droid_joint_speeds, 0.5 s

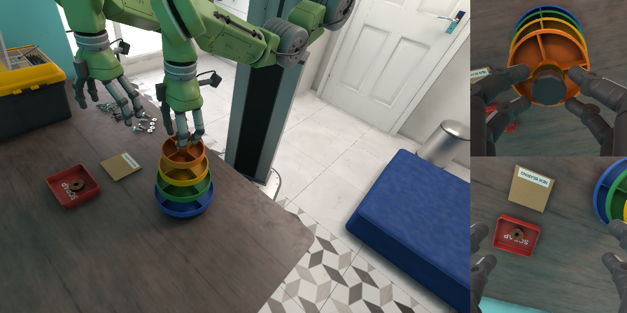R joints 2 8 52 54 119 149 26, 563 -215 255, 0 0 -100, -2 100 0, 113, tips 19 -65 146, 18 65 147, -18 65 146, -18 -65 147. L joints -25 23 29 61 118 150 19, 551 -21 250, 0 0 -100, 56 83 0, 35, tips 18 26 147, 18 -26 147, -18 -26 147, -18 26 147. Torso joints 806. Base. Camera 932 227 632, -69 -21 -69, -40 91 12

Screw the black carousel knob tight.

[0.00, 0.00, 0.00, 0.00, 0.00, 0.00, 0.00, 0.10, 0.000, 0.000, 0.000, 0.000, 0.000, 0.000, 0.000, 0.000, 0.000, 0.000, 0.000, 0.000, 0.00, 0.15, -0.34, 0.26, -0.16, 0.18, 1.79, 0.72, 0.000, 0.000, 0.000, 0.000, 0.000, 0.000, 0.000, 0.000, 0.000, 0.000, 0.000, 0.000, 0.000, 0.000, 0.000, 0.000]
